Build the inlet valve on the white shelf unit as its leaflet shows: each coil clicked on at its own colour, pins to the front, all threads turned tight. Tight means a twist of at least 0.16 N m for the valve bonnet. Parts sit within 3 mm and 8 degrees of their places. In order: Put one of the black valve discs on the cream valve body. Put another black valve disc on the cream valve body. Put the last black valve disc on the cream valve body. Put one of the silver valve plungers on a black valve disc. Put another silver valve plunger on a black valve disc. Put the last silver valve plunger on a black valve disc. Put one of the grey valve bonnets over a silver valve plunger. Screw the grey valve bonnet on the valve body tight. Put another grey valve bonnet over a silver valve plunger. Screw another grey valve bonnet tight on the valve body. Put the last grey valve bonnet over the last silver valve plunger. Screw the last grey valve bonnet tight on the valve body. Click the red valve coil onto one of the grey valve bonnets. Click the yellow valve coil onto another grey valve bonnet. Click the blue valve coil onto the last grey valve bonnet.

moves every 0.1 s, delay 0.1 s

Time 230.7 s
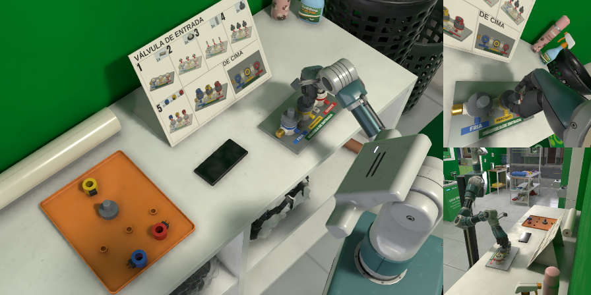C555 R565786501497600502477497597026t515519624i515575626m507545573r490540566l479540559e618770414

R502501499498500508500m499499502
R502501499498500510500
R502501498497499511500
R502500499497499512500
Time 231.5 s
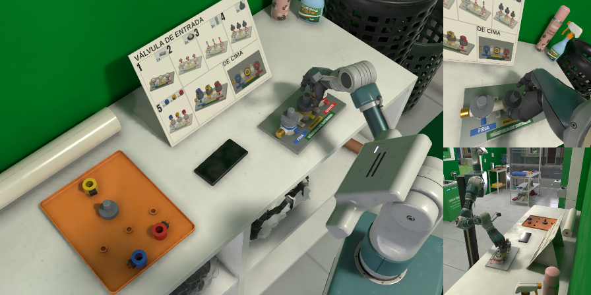C555 R566787501469595494477499597039t515510624i515584626m506544575r490540566l479539559e616774409

R501505499498500507500
R500506499499500505500
R500507499
R500506499500500501500
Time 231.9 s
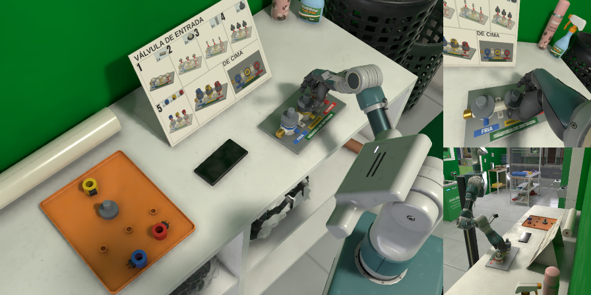C555 R566789500461591491477499597039t515510624i515584626m506544575r490540566l479539559e615775407

R500505499
R500504499
hold
hold
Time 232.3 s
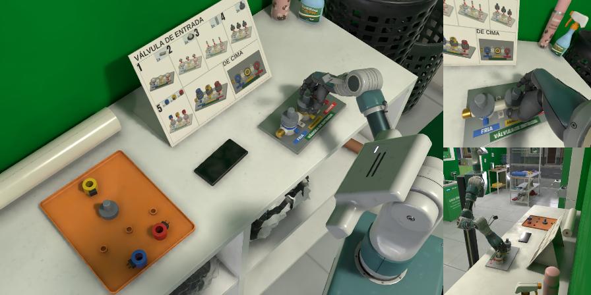C555 R566792500460591491477499597039t515510624i515584626m506544575r490540566l479539559e615776407

hold
Rt500505500i500496500
Rt500506500
Ri500496500
Rt500504500i500495500
Rt500503500i500495500
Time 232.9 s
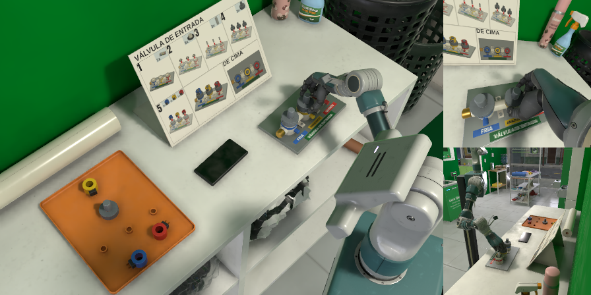C555 R566792501460591491477499597032t515515624i515580626m506544575r490540566l479539559e614776407

Rt500503500i500495500
Rt500502500
Rt501513498i501486497m501500498r500500498l500500499
Rt502524495i503476494m501500497r500500497l500500497
Rt503528493i504472492m500500497
R500499498500501500500t502528493m500500497r500500497l501500498
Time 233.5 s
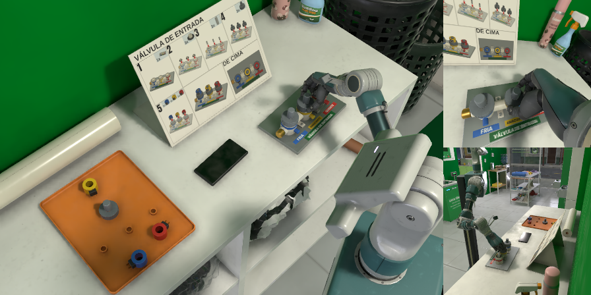C555 R566792501460591491477499597027t516518624i515575625m506544572r491540563l479540557e614776407

R500499498500504500500t501529493i503471492m500500497r500500497l501501498
R499499498500508500500i503471492m500500497l500501498
R499499498500512500500m500500497r499500497l500500498
R500499498500514501500m500500497l500500498
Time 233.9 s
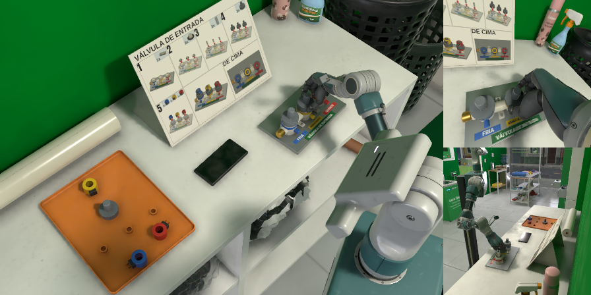C555 R566792500460591495488500599026t512519624i515575625m506544568r490540560l479540554e613778405

R500499498500515501500t505528493m500500497r500501497l500500498
R500500497500515500500
R500500497500515500500t508528493m500500497l500501498
R500500498500514500500m500501498r499501499
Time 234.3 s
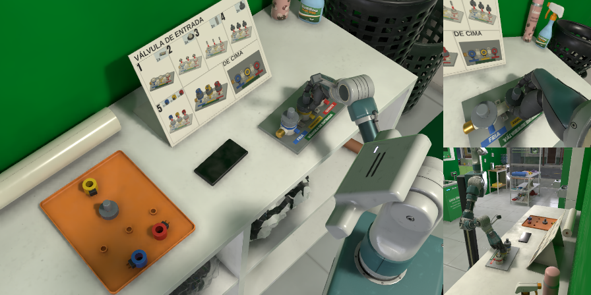C555 R566792500459591503508500600025t511519624i516575626m506544565r490541557l479541552e609781402

R500499498500514500500
R500499498501512500500
R500500498501509500500t509528493r500502499
R500500498500506500500
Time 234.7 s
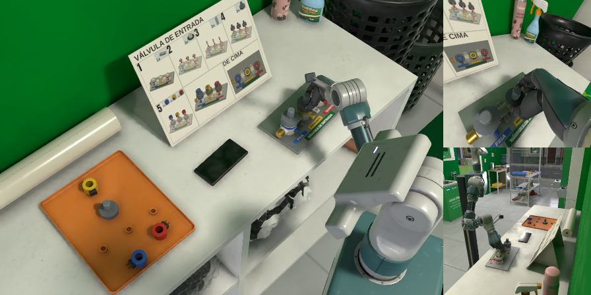C555 R566791500460591510524500597026t511519624i516574626m506545563r490542556l478541551e605783400

R500500498500505500500t510528493m500500499
R500500499500504500500
R500499498501504500500t511528493
R500499499501504499500
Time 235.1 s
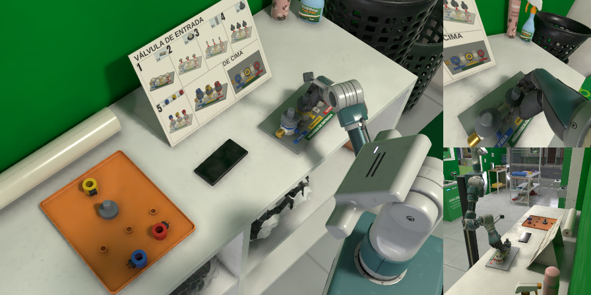C555 R566791500460591512529500596025t511519624i516575626m506545562r490543556l478541551e603784400

R500500499500505500500
R500499499500505500500
R500500499500504500500t511528492
R500500499501504500500
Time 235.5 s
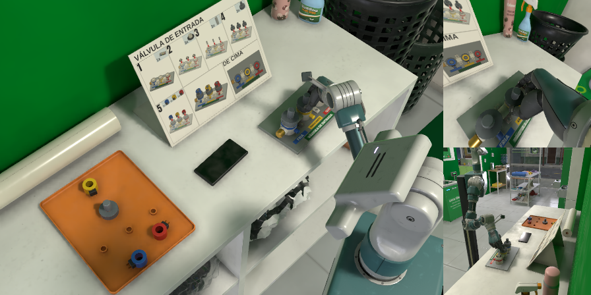C555 R566792500461591514534500594025t512519624i516574626m506545562r490543556l478541551e602785399

R500500499501504500500
R500499499500504500500t513528492
R499499499500504500500
R499499499500504500500
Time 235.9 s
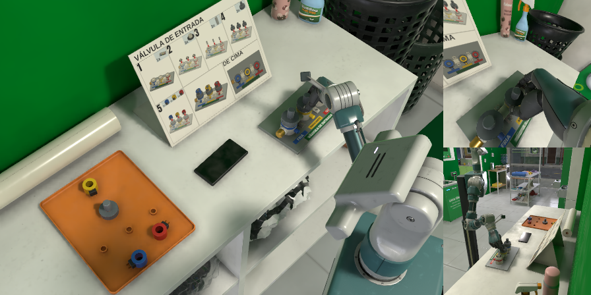C555 R566792500462591515537500593025t512519624i517574626m506545562r490543556l478541551e601785399

R499499498500504500500
R500499499500504500500
R500499499500500500500
hold
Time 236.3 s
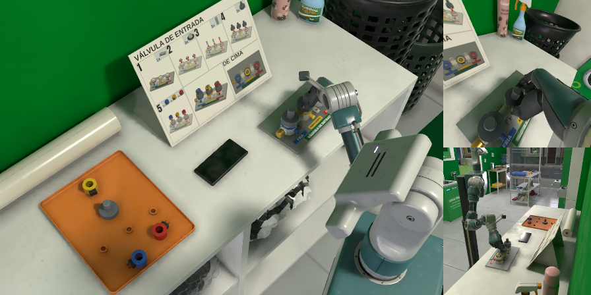C555 R566792500462591516539500592025t513520624i517574626m506545562r490543556l478541551e600785399

Rt513528492
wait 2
Rt512524494i501476493
Rt505510499i500490498
Rt500499500i500501500
Rt500499500
Rt500499500i500501500
Rt500498500i500502500
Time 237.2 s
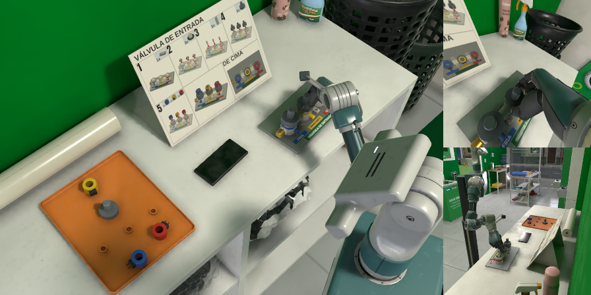C555 R566791500462591516539500592029t513517624i517576626m506545562r490543556l478541551e600785399

Rt501496500i501504500m500500501
Rt502491500i500509500m500499505r500500503l501498503
Rt502493500i499506500m500498507r500498506l500498505
Rt501496500m500498508r500499504
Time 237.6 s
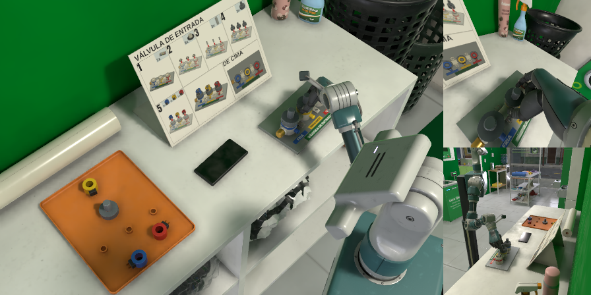C555 R566791500462591516539500592039t514510624i517584626m506543567r490542559l479540554e600785399

Rm500500506r500498505
R500496498i499501500m500501504r500499504l501500502
R500490498t500504501i499499500m500501503r500499505l501500504
R500481499t500509501i499494500
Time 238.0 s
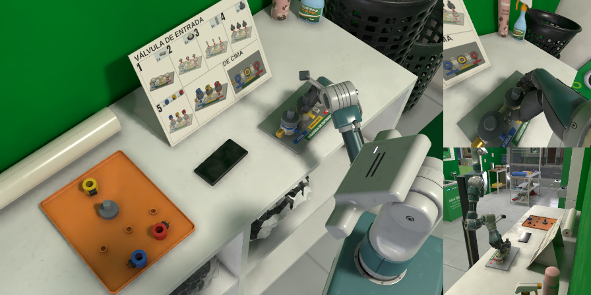C555 R566790500462591516539500592039t515510624i515584626m506543573r490541565l479539558e600785400

R499472499t500512500i500489499
R495462497500498499500t500510500i500489500
R491456494500495499500t501506499i501493499m500500499r500500499
R480458488500491498500t500498500i500499500m499500500
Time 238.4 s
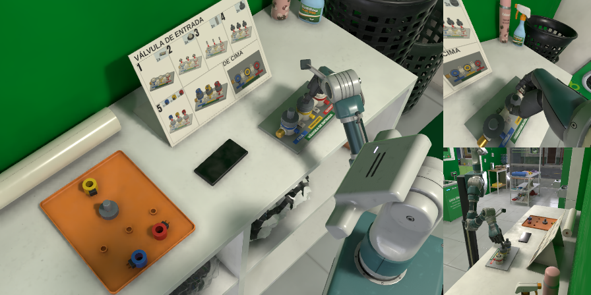C555 R564776499462591515536500593021t515522624i515573625m506544574r490540566l479539560e600782407

R468466482499487497500t500499500i500499500m499500500
R459481478499483496500t501514497i501484497m500500499r500500499l500500498e499491517
R456495477499481497500t500501500i499500500m501500500r500500501l500499500
R455505477499481496500t500499500i500502500r500500501l500500501
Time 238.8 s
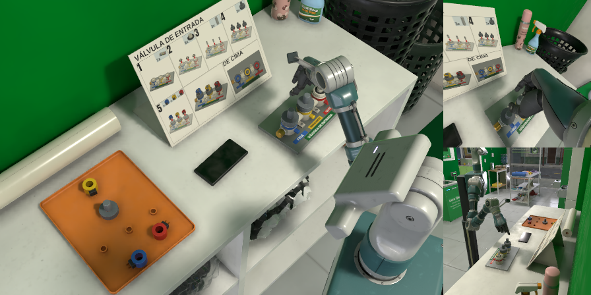C555 R549767491465593506515500599010t516528623i516564624m506543573r490540565l479539559e599778414

R455506477499481496500i499507501m500500501l500500501
R454506476500481496500
R454507476500480497500
R455507476501481497500
